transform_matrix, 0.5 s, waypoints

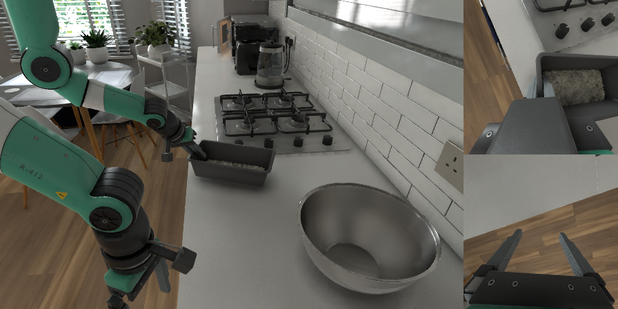R 336 -16 981, 1 2 -100, 9 -100 -1, 80. L 153 459 967, 15 57 -81, 94 16 28, 10. Base. Camera 579 -203 1454, -36 77 -53, 91 42 -1
right matrix: 0.996 0.093 0.012 0.336 0.093 -0.996 0.016 -0.016 0.014 -0.014 -1.000 0.981; gripper: 0.080
left matrix: -0.293 0.945 0.146 0.153 0.808 0.163 0.567 0.459 0.512 0.284 -0.811 0.967; gripper: 0.010
base: 0.000 0.000 0.000

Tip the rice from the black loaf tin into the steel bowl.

right matrix: 0.996 0.093 0.013 0.336 0.093 -0.996 0.016 -0.016 0.014 -0.015 -1.000 0.981
left matrix: -0.085 0.952 0.295 0.223 0.771 -0.125 0.624 0.477 0.631 0.281 -0.723 1.062; gripper: 0.000
